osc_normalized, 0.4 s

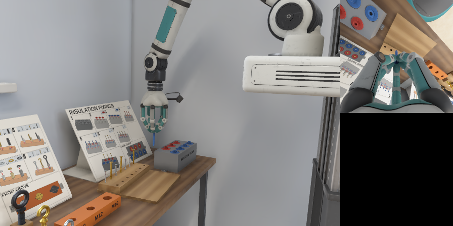R 523 -136 200, 0 1 -100, 38 93 1, 8, tips 0 -13 146, 12 -4 146, 7 10 146, -7 9 146, -11 -4 146. Base. Camera 99 858 432, 34 -93 -15, -94 -35 3

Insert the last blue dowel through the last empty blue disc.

[-0.183, -0.501, 0.000, -0.008, 0.002, -0.023, 1.00, 0.000, 0.000, 0.000, 0.000, 0.000, 0.000, 0.000, 0.000, 0.000, 0.000, 0.000, 0.000, 0.000, 0.000, 0.000, 0.000, 0.000, 0.000]
